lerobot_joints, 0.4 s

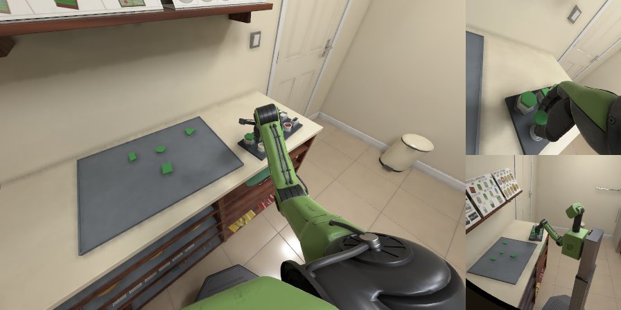R joints 35 17 96 -97 23, 611 -306 99, 0 0 -100, 88 -48 0, 26, tips 15 27 124, 24 68 125, 6 68 125, -10 42 56. Torso joints 689. Base. Head -18 48. Camera 125 -25 592, 64 -21 -74, -31 -95 0
{"j1.pos": 34.7, "j2.pos": 16.9, "j3.pos": 96.1, "j4.pos": -97.5, "j5.pos": 23.3, "grip.pos": 28, "thumb_x.pos": 15.3, "thumb_y.pos": 26.6, "thumb_z.pos": 124.1, "index_x.pos": 24.3, "index_y.pos": 68.4, "index_z.pos": 125.1, "middle_x.pos": 6.1, "middle_y.pos": 67.7, "middle_z.pos": 125.1, "ring_x.pos": -10.0, "ring_y.pos": 42.3, "ring_z.pos": 55.7, "t1.pos": 689.0, "forward.pos": 0.0, "left.pos": 0.0, "turn_left.pos": 0.0, "pan.pos": -18.0, "tilt.pos": 48.1}

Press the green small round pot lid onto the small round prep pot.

{"j1.pos": 34.8, "j2.pos": 16.7, "j3.pos": 96.2, "j4.pos": -97.5, "j5.pos": 23.2, "grip.pos": 12, "thumb_x.pos": 18.5, "thumb_y.pos": 57.3, "thumb_z.pos": 111.5, "index_x.pos": 21.8, "index_y.pos": 51.8, "index_z.pos": 120.2, "middle_x.pos": 5.4, "middle_y.pos": 52.0, "middle_z.pos": 118.3, "ring_x.pos": -10.0, "ring_y.pos": 42.3, "ring_z.pos": 55.6, "t1.pos": 689.0, "forward.pos": 7.3, "left.pos": -0.1, "turn_left.pos": -2.4, "pan.pos": -17.9, "tilt.pos": 48.1}
